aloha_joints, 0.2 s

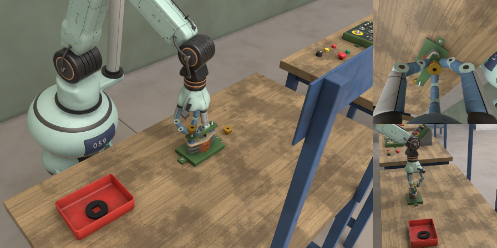R joints -6 7 107 -1 55 -166, 416 44 113, 0 1 -100, -99 13 0, 24, tips 0 -20 146, 17 9 146, -18 10 146. Torso joints 190. Base. Camera 911 -649 791, -47 63 -61, 78 62 5
[-0.102, 0.123, 1.869, -0.013, 0.963, -2.901, 0.17, 0.000, -0.020, 0.146, 0.017, 0.009, 0.146, -0.018, 0.010, 0.146, 0.190, 0.000, 0.000, 0.000]

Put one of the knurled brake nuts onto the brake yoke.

[-0.102, 0.127, 1.873, -0.014, 0.955, -2.900, 0.06, 0.000, -0.010, 0.141, 0.004, 0.002, 0.140, -0.006, 0.004, 0.140, 0.190, 0.000, 0.000, 0.000]
